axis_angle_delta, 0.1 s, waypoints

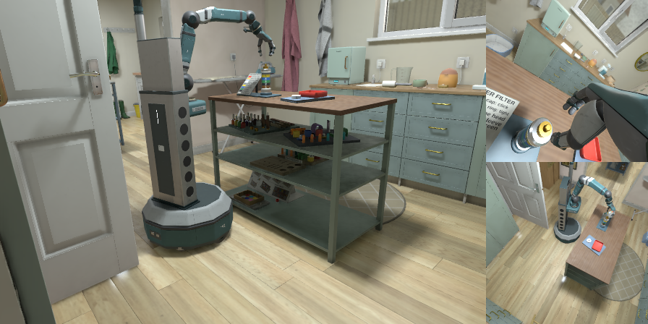R 521 -281 1087, -1 0 -100, 84 -54 -1, 50, tips 15 15 124, 21 79 125, 4 80 125. Base. Camera -1295 -1372 1050, 77 55 -30, 57 -82 -4

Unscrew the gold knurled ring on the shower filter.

position: 0.0 0.0 -1.8; rotation: 0.43 -0.37 -0.82 8.6; gripper: 5.0; thumb: 0.0 0.0 0.0; index: 0.0 0.0 0.0; middle: 0.0 0.0 0.0
